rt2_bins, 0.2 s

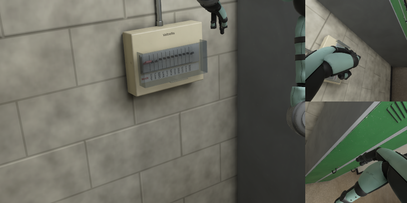R 277 44 1581, 0 0 -100, 100 0 0, 81, tips 13 -10 103, 18 89 104, 3 90 105. L 106 475 1579, 0 0 -100, -100 0 0, 0, tips 29 -68 79, 24 -95 101, 4 -33 60. Camera -1021 362 1803, 91 25 -34, 24 -97 -7

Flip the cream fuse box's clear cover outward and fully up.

0 128 128 128 128 128 128 0 128 128 128 128 128 128 128 128 128 128 128 128 128 128 128 255 128 128 128 128 128 128 128 127 127
